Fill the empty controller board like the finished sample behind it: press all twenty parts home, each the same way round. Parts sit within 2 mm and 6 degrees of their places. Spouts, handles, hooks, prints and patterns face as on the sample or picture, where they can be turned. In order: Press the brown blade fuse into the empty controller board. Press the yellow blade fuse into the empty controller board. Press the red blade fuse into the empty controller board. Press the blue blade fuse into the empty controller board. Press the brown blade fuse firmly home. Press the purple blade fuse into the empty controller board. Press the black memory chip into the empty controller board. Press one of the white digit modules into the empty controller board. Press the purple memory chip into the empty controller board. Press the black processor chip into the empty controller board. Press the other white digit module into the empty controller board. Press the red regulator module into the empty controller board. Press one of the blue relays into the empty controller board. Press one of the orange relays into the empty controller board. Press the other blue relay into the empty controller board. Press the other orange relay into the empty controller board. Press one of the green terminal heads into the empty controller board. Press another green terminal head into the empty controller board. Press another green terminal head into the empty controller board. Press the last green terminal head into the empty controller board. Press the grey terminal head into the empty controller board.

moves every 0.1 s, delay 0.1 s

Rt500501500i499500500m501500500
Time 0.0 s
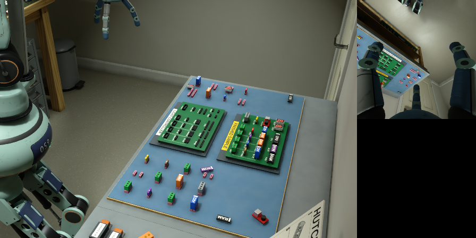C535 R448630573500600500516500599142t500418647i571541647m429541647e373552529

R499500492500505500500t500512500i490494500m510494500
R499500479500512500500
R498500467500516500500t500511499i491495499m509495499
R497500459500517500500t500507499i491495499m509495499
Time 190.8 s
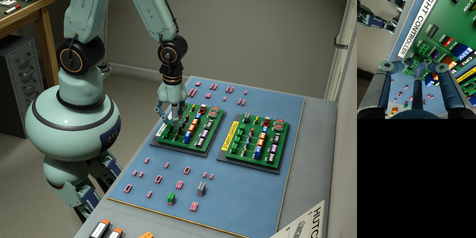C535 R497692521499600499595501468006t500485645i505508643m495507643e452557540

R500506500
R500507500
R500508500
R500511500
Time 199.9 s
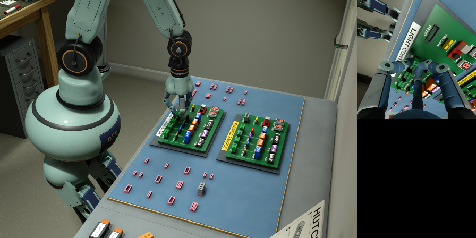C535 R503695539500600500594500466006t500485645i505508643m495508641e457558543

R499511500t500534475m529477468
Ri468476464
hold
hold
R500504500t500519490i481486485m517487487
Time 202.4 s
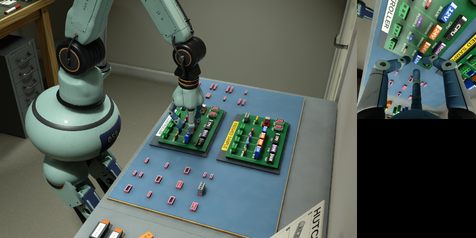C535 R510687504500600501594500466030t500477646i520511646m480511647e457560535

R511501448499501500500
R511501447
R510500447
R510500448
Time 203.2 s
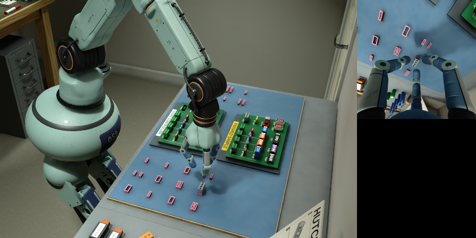C535 R518688459500600500594501466030t500477646i520511646m480512647e469574512

R502520490
R501513499
hold
hold
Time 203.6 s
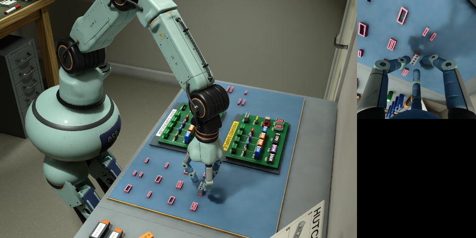C535 R519695454500600500594500466030t500477646i520511646m480512647e472580506

hold
R500504500
R500508500
R500510500501501500500
R500509500t500505500i496498500m505497500
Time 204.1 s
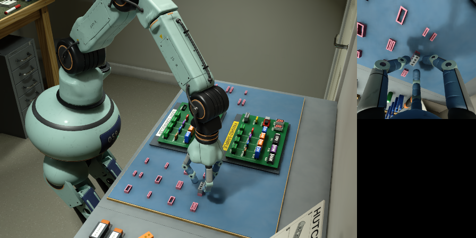C535 R519697454500600500594500466030t500477646i520511646m480512647e473580506

R500507500
R500504500t500505500
Rt500505500i496498500m505497500
Rt500502500i496498500m505497500
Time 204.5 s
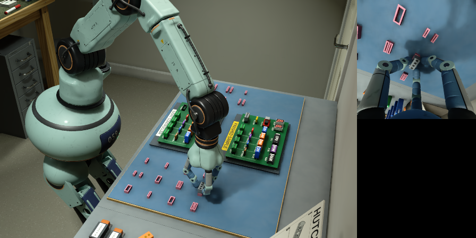C535 R519700454500600500594500465022t500481647i517510646m484509647e474582505

Rt500499500i496498500m501500500
Rt500508497i492495496m509494495
Rt500523488i476485483m526484481
Rt500535476i465479466m537477464
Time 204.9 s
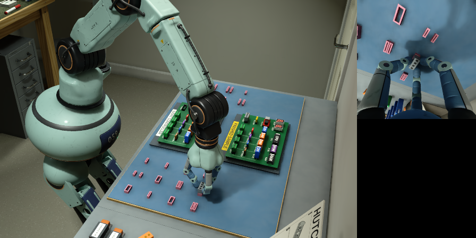C535 R519700454500600500594500465017t500482647i513508646m487508647e474582505

R500499500t500537471i467478464m535476462
R500494500t500538472i468478465m533477463
R500488502t500536474
R499477511
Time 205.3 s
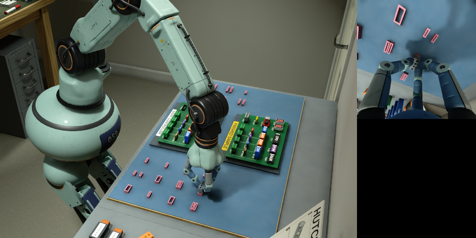C535 R519699454500600501594500465006t500485645i505508642m496507643e473581505

R498471523
R496473536
R495481547500499500500
R494488552
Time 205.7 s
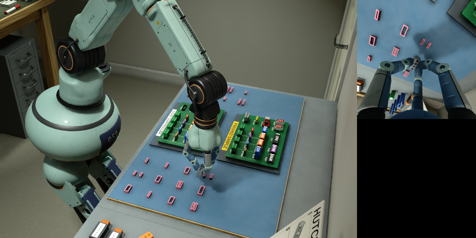C535 R518688464500600500594500465006t500485645i505508642m496508643e469573513

R494492554
R494495555
R494498554
R494499554
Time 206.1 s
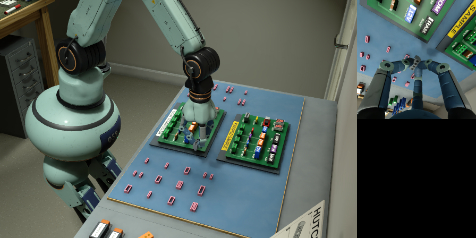C535 R516684487500600500594499466006t500485645i505508642m496508643e463564527

R494500554
R494500554
R494500554
R494501553501499501500
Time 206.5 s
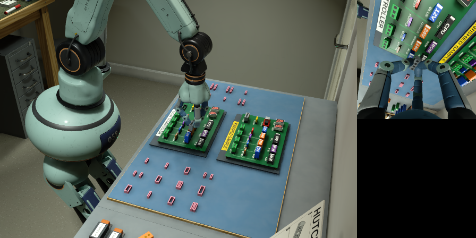C535 R514684511500600500594500465006t500485645i505508642m496508643e457559536

R495502553
R495502554
R495504554
R494507553
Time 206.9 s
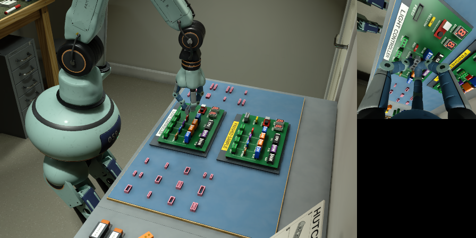C535 R511684534499600500594500466006t500485645i505508642m496508643e453557543

R495510548
R497515533
R499518517
R500512506
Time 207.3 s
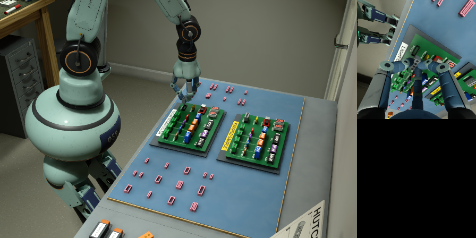C535 R509689554499600500594500466006t500485645i505508642m496508643e455557548

hold
R500500500
hold
hold
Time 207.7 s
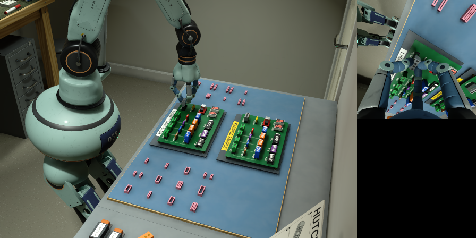C535 R509692555499600501594501466006t500485645i505508642m496508643e458559548

R500501500
R500502501500501500500
R500504501
R500505500
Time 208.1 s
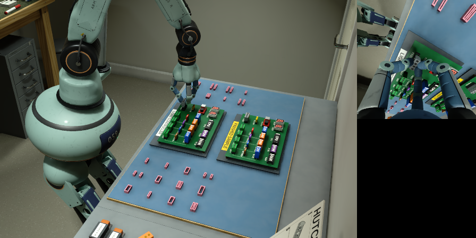C535 R509692556499600501594501465006t500485645i505508642m496508643e459559548

R500506500
R500507500
R500509500
R500511500
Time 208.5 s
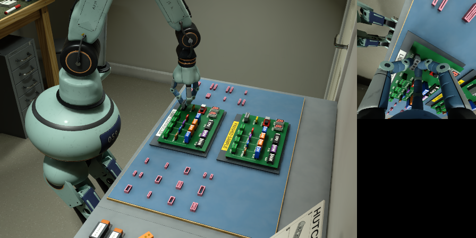C535 R509694556500600501594501465006t500485645i505508642m496508643e460559548

R500513500
R499514500
R500513500
R500511500t500534475i469477466
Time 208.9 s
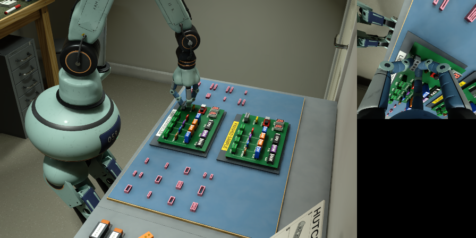C535 R509696556500600501594501465006t500486645i505508642m496508643e462560548

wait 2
R500504500t500519490i482486486m519486485
R500498500t500499500i499500500m501500500
R500497500t500498500i501501500m499501500
Rt500496500i503502500m497502500
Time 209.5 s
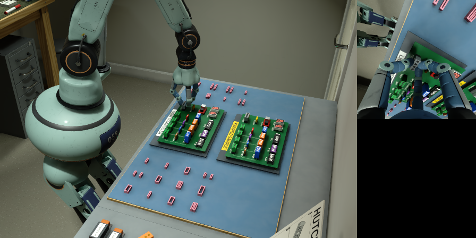C535 R509695555499600501594501465008t500485645i506509643m495509644e461560548

Rt500497499m497501499
hold
Rt500501500
Ri501500500
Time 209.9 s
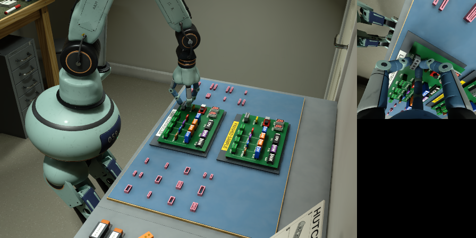C535 R509695556499600501594501465015t500481645i509511643m492511643e461560548

Rt500501500
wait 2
R500485500
R499470500t500495501i506503501m492504502
R495459500t500487501i516506502m483507502
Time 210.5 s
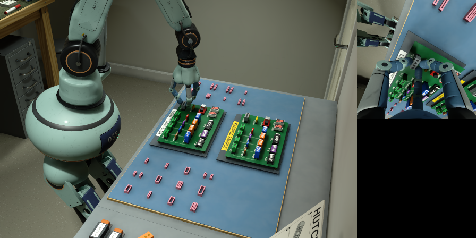C535 R509693555499600501594501465015t500482645i509511643m492511643e459559548

R491456500t500487501i517506503m483506503
R486456499t500490501m487503502
R483460499i507502502m493501502
R485470499i504501501m496500501
